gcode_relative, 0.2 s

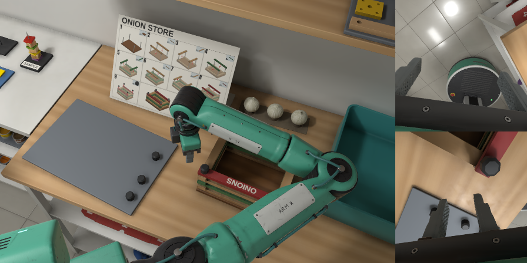R 416 -406 152, -1 0 -100, -98 20 1, 36. L 646 251 211, 0 0 -100, 0 -100 0, 110. Base. Camera -114 -180 1060, 52 -25 -81, -40 -91 2

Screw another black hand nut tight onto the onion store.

T1 G91 G1 X32.5 Y18.2 Z-22.8 A0.0 B0.3 C16.8 S36.1
